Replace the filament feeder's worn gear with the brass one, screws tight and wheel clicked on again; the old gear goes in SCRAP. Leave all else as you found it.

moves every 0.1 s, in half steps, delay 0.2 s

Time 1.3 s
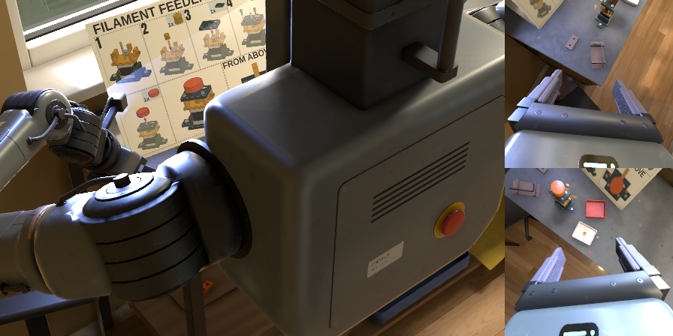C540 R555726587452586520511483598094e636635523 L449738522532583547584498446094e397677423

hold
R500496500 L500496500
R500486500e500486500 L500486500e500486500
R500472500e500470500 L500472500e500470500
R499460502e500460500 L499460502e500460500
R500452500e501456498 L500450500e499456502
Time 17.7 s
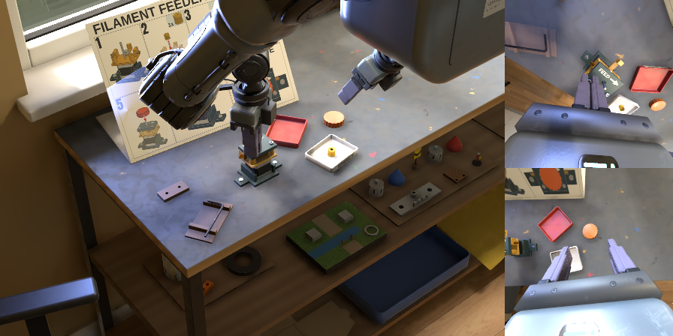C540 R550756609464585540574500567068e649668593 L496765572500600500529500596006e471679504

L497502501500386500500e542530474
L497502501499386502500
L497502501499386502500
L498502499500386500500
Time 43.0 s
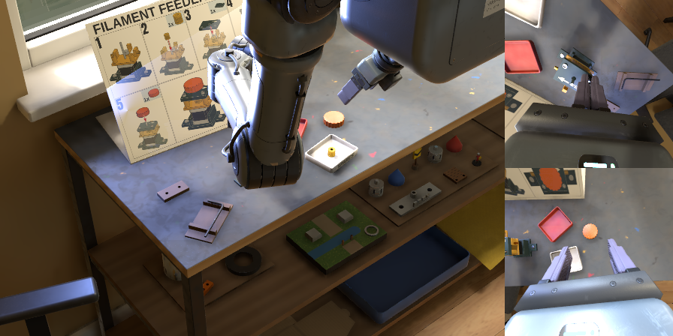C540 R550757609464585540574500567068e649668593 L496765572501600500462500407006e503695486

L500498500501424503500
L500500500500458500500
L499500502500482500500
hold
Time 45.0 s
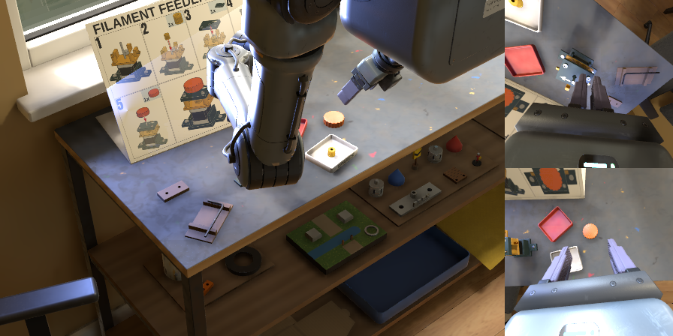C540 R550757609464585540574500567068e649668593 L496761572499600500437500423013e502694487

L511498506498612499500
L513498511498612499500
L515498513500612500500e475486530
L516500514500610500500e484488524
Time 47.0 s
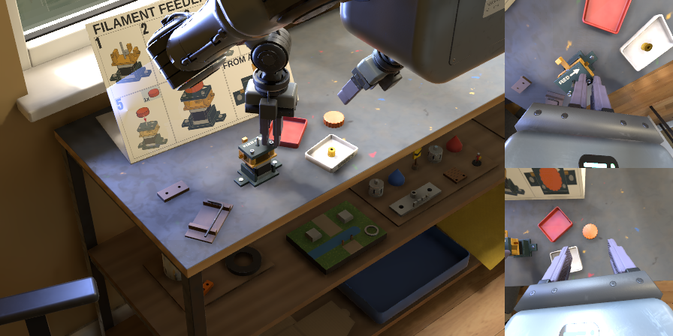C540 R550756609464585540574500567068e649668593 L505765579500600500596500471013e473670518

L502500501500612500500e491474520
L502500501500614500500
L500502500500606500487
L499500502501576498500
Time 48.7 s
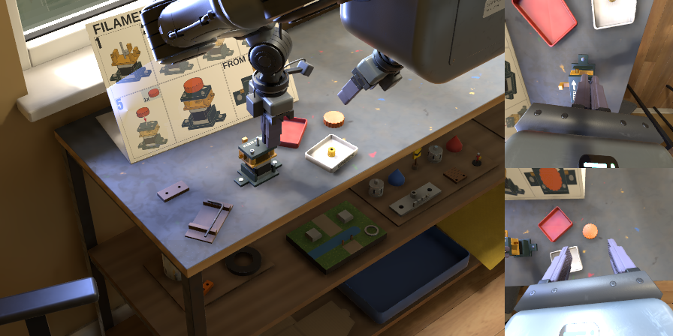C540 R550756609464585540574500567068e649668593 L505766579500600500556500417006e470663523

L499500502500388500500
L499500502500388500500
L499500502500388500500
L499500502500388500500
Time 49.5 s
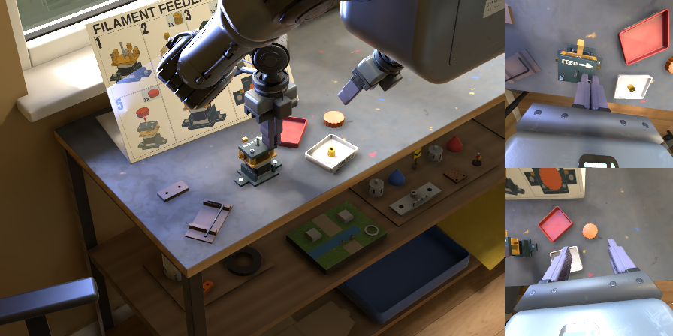C540 R550757609464585540574500567068e649668593 L505766579500600499573500568006e476676514

L497500501502388501500
L497500501500388500500
L497500501500388500500
L497500501500388500500
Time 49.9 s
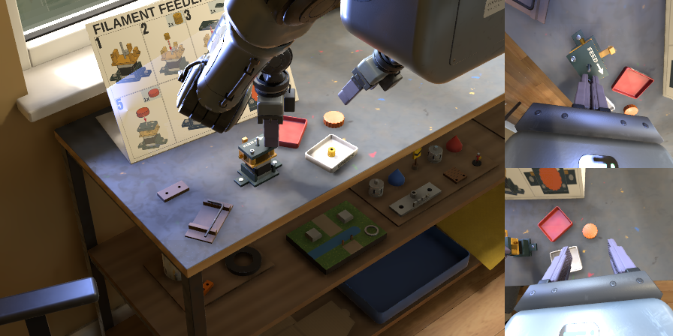C540 R550757609464585540574500567068e649668593 L505766579500600500496500600006e483682507

L497502501500388500500
L497502501500388500500
L497502501500388500500
L498502499500388500500
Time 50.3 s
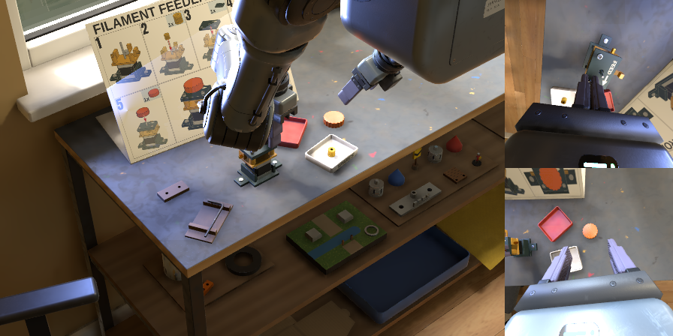C540 R550757609464585540574500567068e649668593 L505766579500600500421500561006e492688501

L498502499500388500500
L498502499500388500500
L498502499500388500500
L498502499500390500500
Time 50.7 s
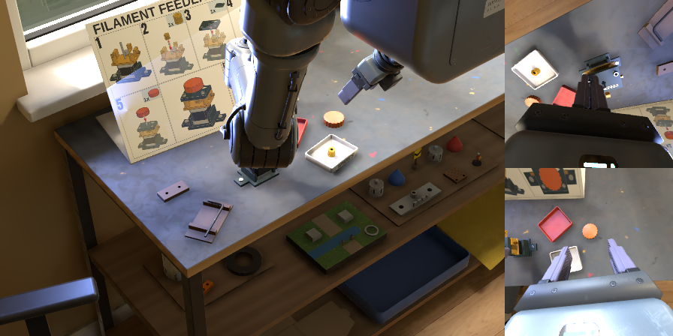C540 R550757609464585540574500567068e649668593 L505766579500600500402500480006e501692495

L498502499500390500500
L497502501500388500500
L497502501500388500500
L497502501502388501500
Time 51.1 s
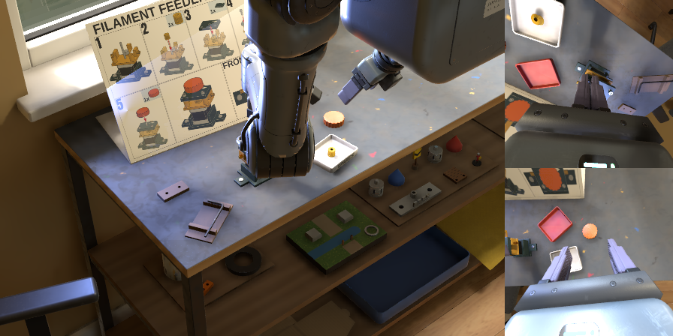C540 R550756609464585540574500567068e649668593 L505766579500600500452500412006e507694491

L497502501501394503510
L497502501499424502507
L497502501500458500500
L497502501502484501500
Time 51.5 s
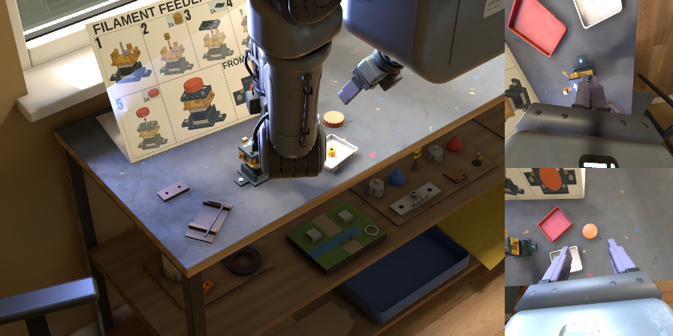C540 R550756609464585540574500567068e649668593 L505766579500600500530500405006e511694491

hold
hold
hold
hold
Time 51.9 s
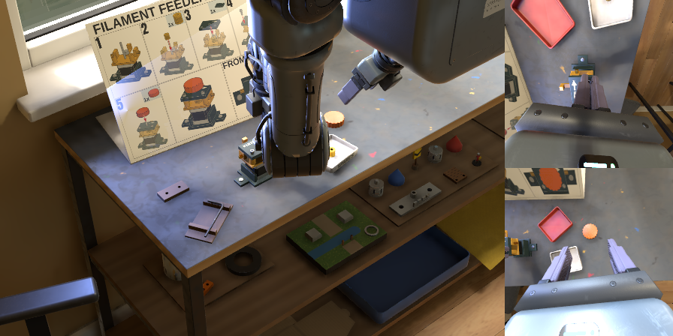C540 R550756609464585540574500567068e649668593 L505766579501600500542500409006e512694491

L503498503
hold
L500500500500500500500
hold
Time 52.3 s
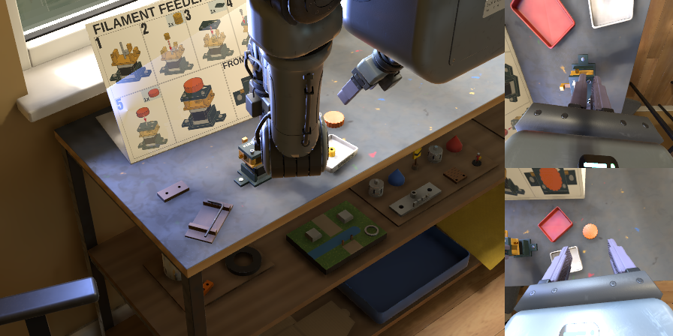C540 R550756609464585540574500567068e649668593 L505766579500600500542500409013e512694491

hold
L502500501500524500500
L502500501500552500500
L499500502500580500500
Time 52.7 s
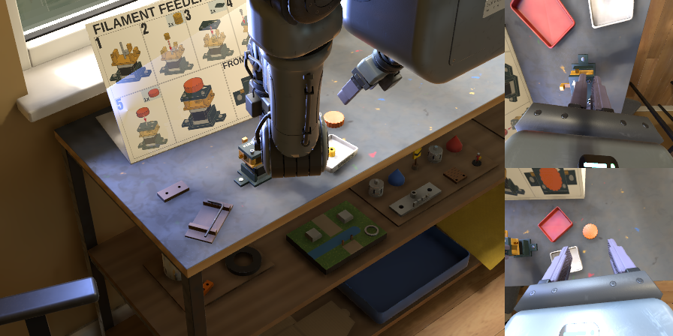C540 R550756609464585540574500567068e649668593 L505766579500600500540500408013e512694491

L497500501500602500500
L498500499500610500500
L501500498500612500500
L500500500500612500500
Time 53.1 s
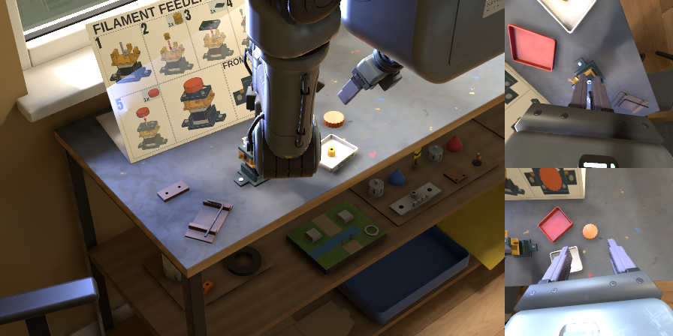C540 R550756609464585540574500567068e649668593 L505766579500600500475500403013e509694491

L500500500500612500500e474494515
L500500500499610497500
L500500500499610497500
L502500501500612500500
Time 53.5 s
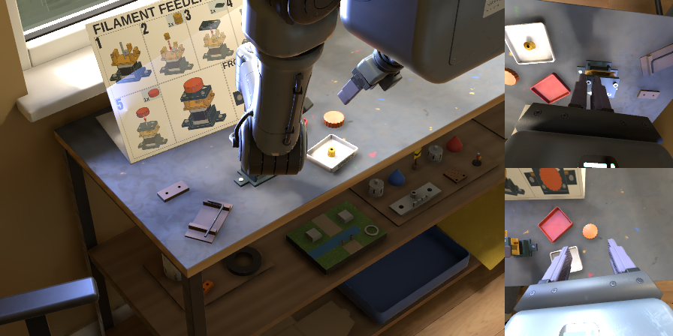C540 R550756609464585540574500567068e649668593 L505766579499600500410500457013e504693492

L500500500500612500500
L499500502498612499500
L500500500498612499500e456478536
L500500500500610500500
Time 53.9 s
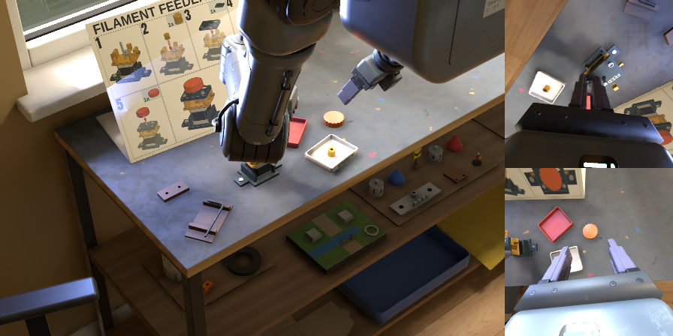C540 R550756609464585540574500567068e649668593 L505766579500600500409500540013e498691496

L500500500500610500500
L500500500498612499500
L500498500498612499500
L500498500499610497500
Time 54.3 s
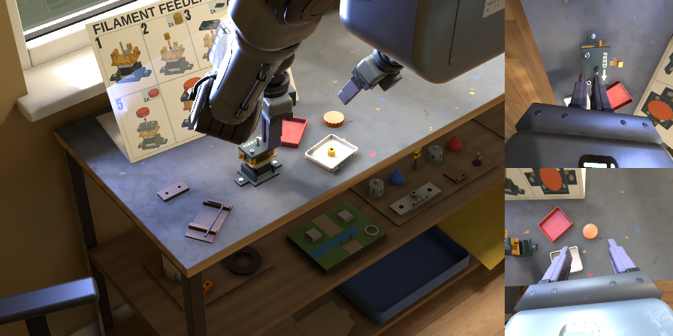C540 R550756609464585540574500567068e649668593 L505766579499600500471499596013e488686504

L500500500499610497500
L500500500500612500500
L500500500500612500500
L500500500500612500500
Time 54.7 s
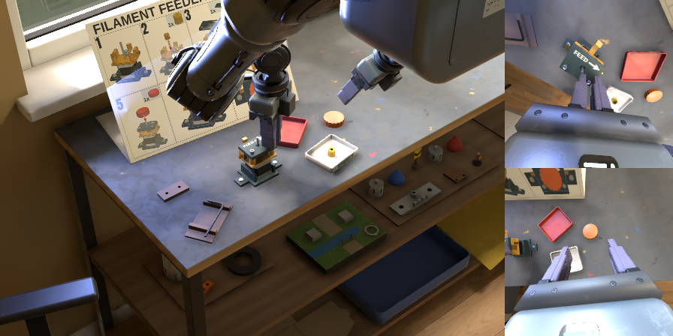C540 R550756609464585540574500567068e649668593 L505766579500600500554500584013e480679511

L499500502501612498500
L502500501501612498500
L500498500500612500500e485476518
L500498500500612500500
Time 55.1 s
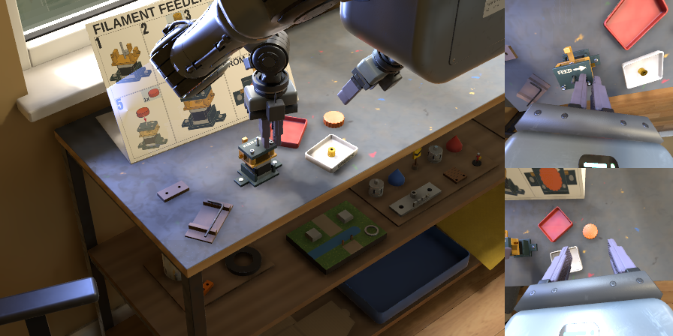C540 R550756609464585540574500567068e649668593 L505766579500600500599500513013e474673516

L500500500500612500500
L500500500500612500500
L502500501500612500500
L502500501500612500500
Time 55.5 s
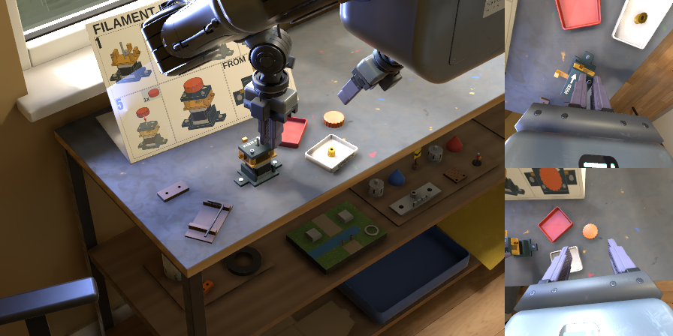C540 R550756609464585540574500567068e649668593 L505766579500600500575500433013e471667521

L500500500500606500487
L498498499500576500500
L500498500498542499500
L500500500498518499500
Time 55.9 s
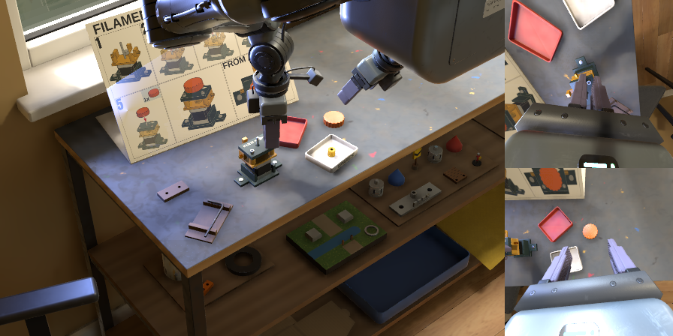C540 R550756609464585540574500567068e649668593 L505766579499600501503501400013e469659526

hold
L500500500
hold
hold
hold
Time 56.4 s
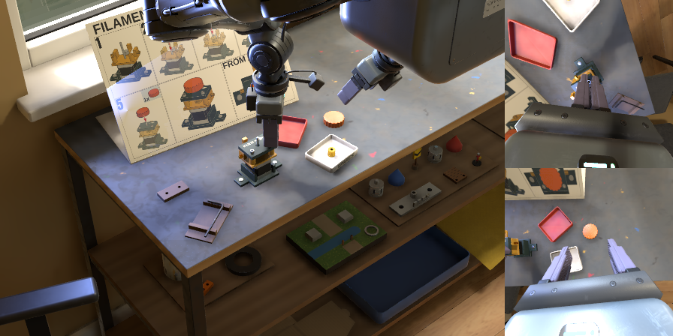C540 R550756609464585540574500567068e649668593 L505766579500600500491500400007e469658528

L500500500500476500500
L500500500500448500500
L500500500500420500500e503528478
L500500500500400500500
L499500502502390501500
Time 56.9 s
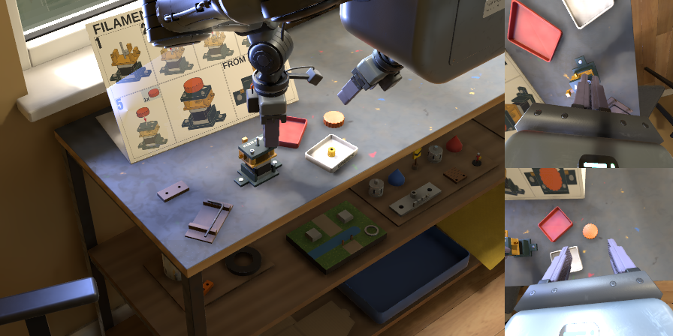C540 R550756609464585540574500567068e649668593 L505766579500600500518500402007e469659527

L499500502502388501500
L499500502500388500500
L499500502500388500500
L499500502500388500500
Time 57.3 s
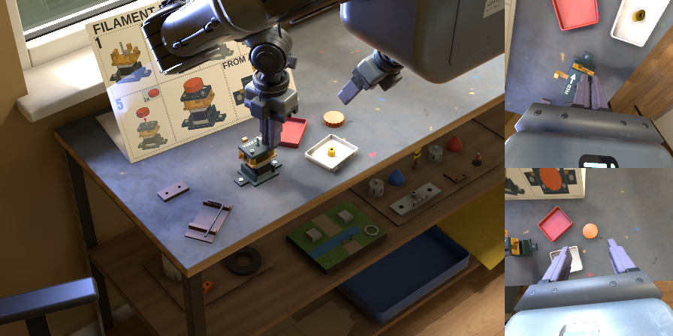C540 R550756609464585540574500567068e649668593 L505766579500600500585500448007e471666521

L499500502502388501500
L499500502502386501500e520534471
L499500502500388500500
L499500502500388500500
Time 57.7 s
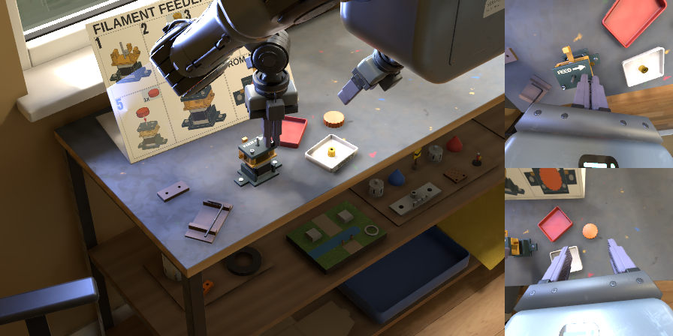C540 R550757609464585540574500567068e649668593 L505766579500600500595500531007e474672516

L497500501500388500500
L497500501500388500500
L497500501500388500500
L497500501502388501500e537532470
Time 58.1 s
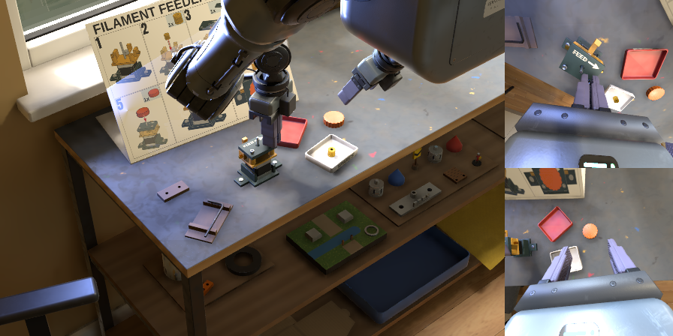C540 R550757609464585540574500567068e649668593 L505765579500600499538500592007e479679511

L497500501500388500500
L497500501500388500500
L497500501499388502500
L497500501499388502500
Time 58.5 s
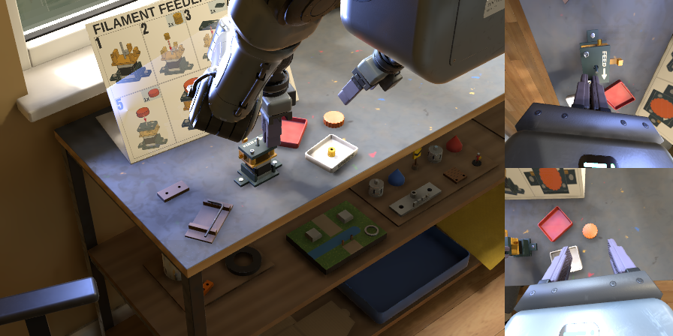C540 R550757609464585540574500567068e649668593 L506765579501600500454500589007e487685505

L498500499500388500500
L498500499500388500500
L498502499500388500500
L498502499500388500500
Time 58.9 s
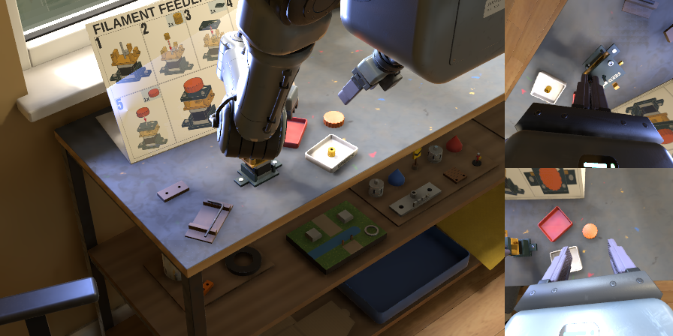C540 R550757609464585540574500567068e649668593 L505765579500600500403500523007e497690498

L498502499500388500500
L498502499500390500500
L498502499500390500500
L500502500502388501500
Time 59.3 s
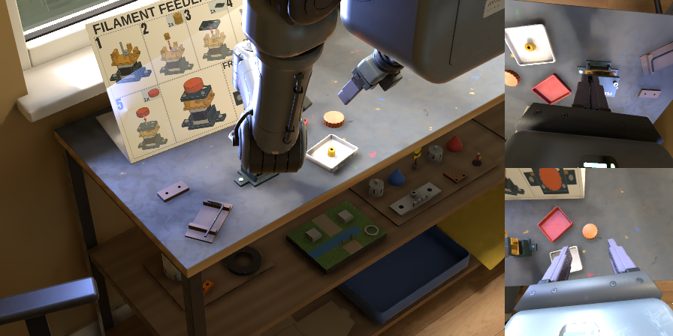C540 R550757609464585540574500567068e649668593 L505765579500600500420500440007e504693493

L500502500502388501500
L500502500500390500500
L500502500500394500510
L500502500500424500506
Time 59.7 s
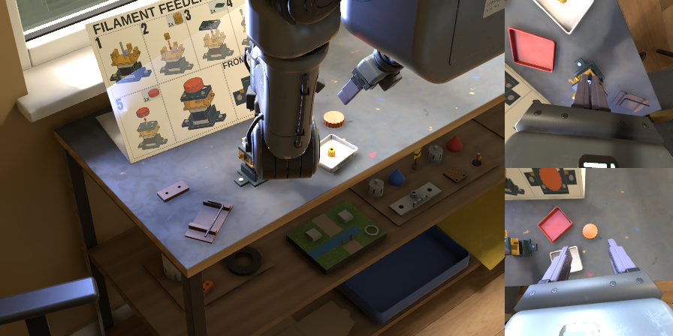C540 R550757609464585540574500567068e649668593 L505765579500600500493500400007e509694490

L499502502500460500500
L499502502502484501500
L501498503502496501500
hold
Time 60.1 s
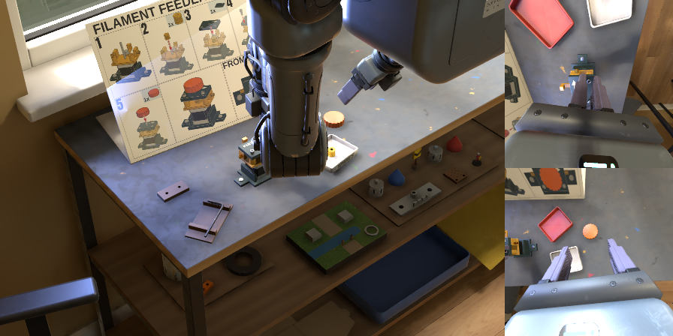C540 R550757609464585540574500567068e649668593 L505766579500600500541500409013e512694491

hold
hold
hold
L500500500500524500500
L500500500500552500500
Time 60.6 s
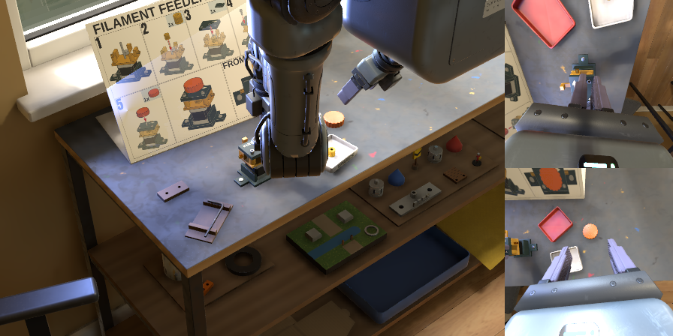C540 R550756609464585540574500567068e649668593 L505765579500600500542500409013e512694491

L500500500500580500500
L500500500500602500500
L500500500500610500500
L500500500500612500500
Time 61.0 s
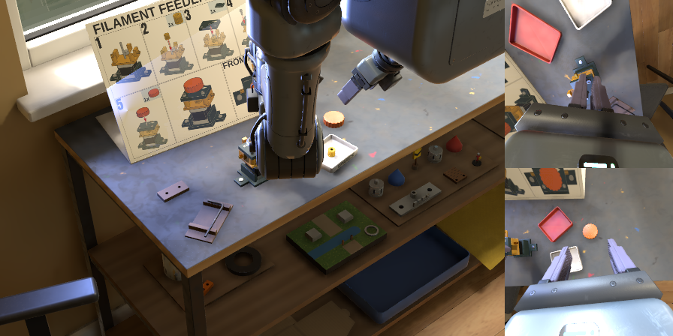C540 R550756609464585540574500567068e649668593 L505765579500600500496500400013e510694490

L500502500500612500500e473496512
L500500500498612499500
L498500499498612499500
L500500500501610498500
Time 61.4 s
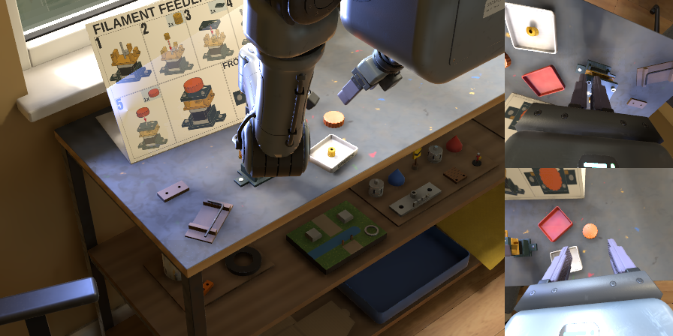C540 R550757609464585540574500567068e649668593 L505766579499600500421500438013e505694491

L500500500501610498500
L500500500498612499500
L501500503500612500500
L501500503500612500500
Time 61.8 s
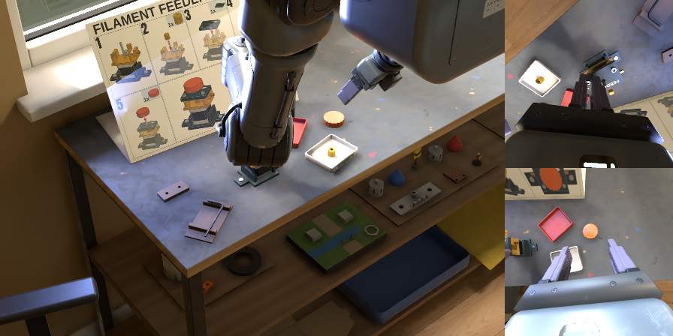C540 R550756609464585540574500567068e649668593 L505766579500600501402500520013e499692495

L498500499498612499500
L500498500498610499500
L500500500500610500500
L500500500500612500500
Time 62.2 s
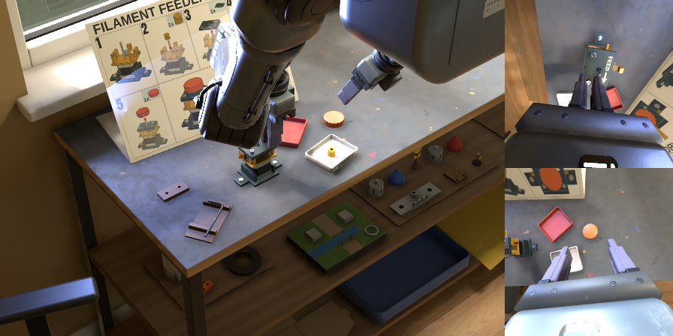C540 R550756609464585540574500567068e649668593 L505765580500600500452500588013e490687502

L500500500500612500500
L500500500498610499500
L500500500498610499500
L500498500500612500500
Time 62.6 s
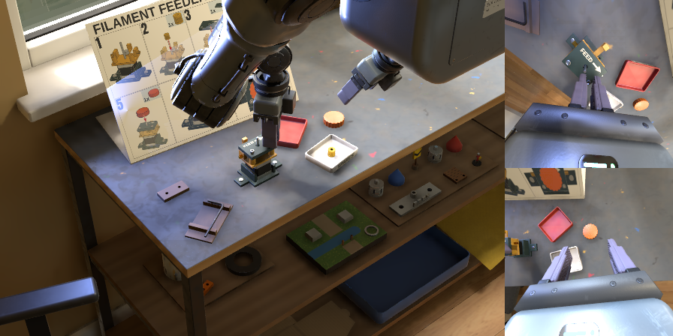C540 R550756609464585540574500567068e649668593 L505766579500600500535500594013e481681509

L500498500500612500500
L500500500501612498500
L499500502501612498500
L500500500500612500500
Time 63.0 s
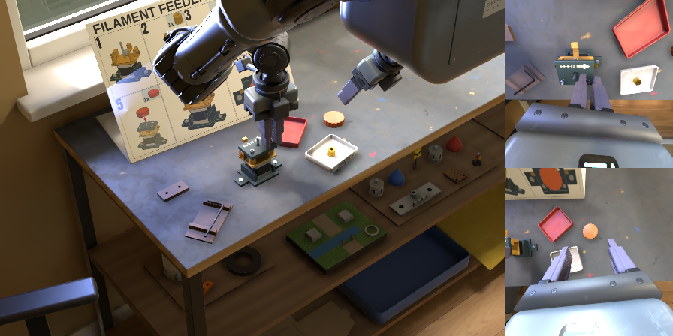C540 R550756609464585540574500567068e649668593 L505765579499600500594500535013e475674515

L502500501500612500500
L500500500500612500500
L500498500500612500500e491474520
L500498500500612500500
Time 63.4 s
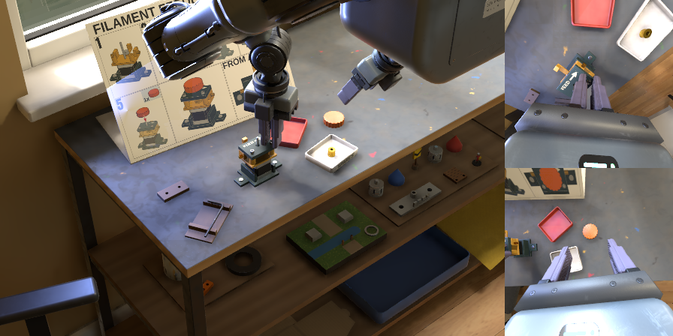C540 R550756609464585540574500567068e649668593 L505766579500600500587500451013e471668520

L502500501500612500500
L500500500500606500487
L500500500498576499500
L500500500498542499500
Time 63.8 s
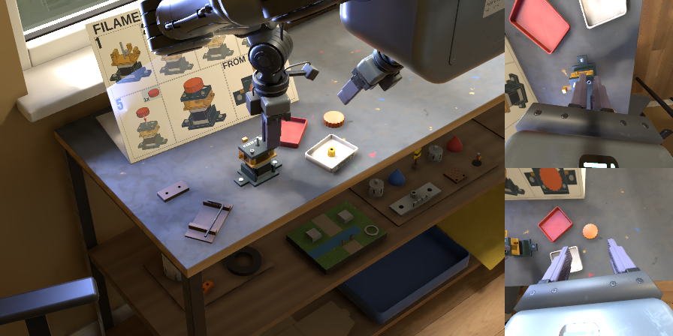C540 R550756609464585540574500567068e649668593 L505766579500600500520501402013e469661525

L500500500500518500500
hold
hold
hold
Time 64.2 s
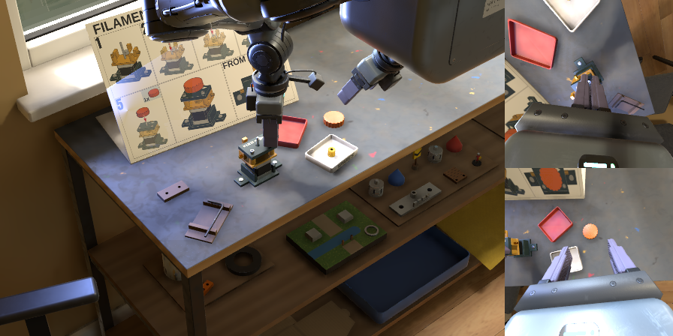C540 R550756609464585540574500567068e649668593 L505766579500600500491500400007e469658528

hold
L500500500500476500500
L500500500500448500500
L500500500500420500500
L500500500500400500500
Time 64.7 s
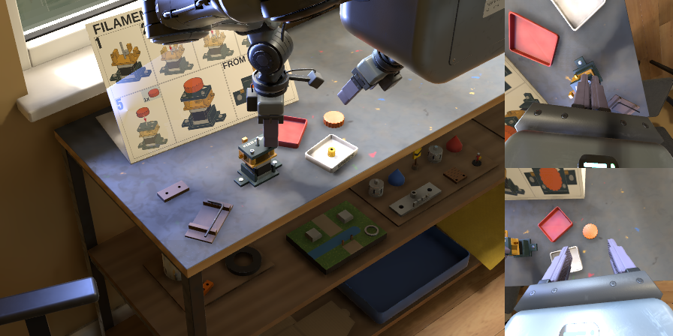C540 R550757609464585540574500567068e649668593 L505766579500600500504500400007e469658527

L499500502500390500500e508536471
L499500502500388500500
L499500502502388501500
L499500502502388501500
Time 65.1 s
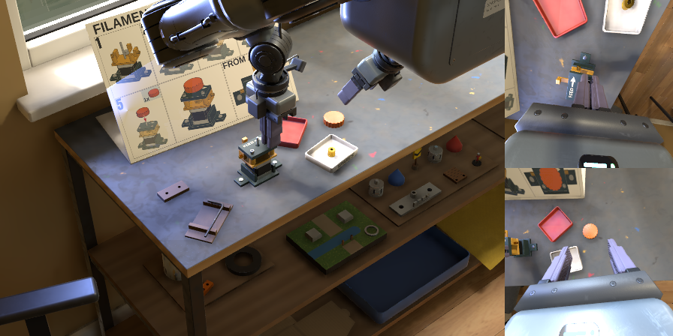C540 R550757609464585540574500567068e649668593 L505766579500600499572500431007e470664522

L499500502500388500500
L499500502500388500500
L499500502500386500500
L499500502500388500500
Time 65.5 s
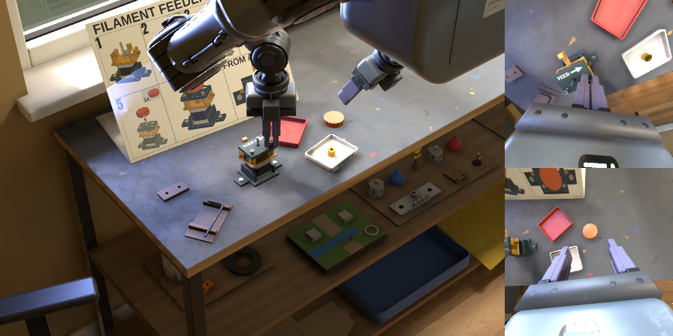C540 R550756609464585540574500567068e649668593 L505766579500600499600500510007e473671517

L497500501500388500500
L497500501500388500500e528532473
L497500501499388502500
L497500501499388502500
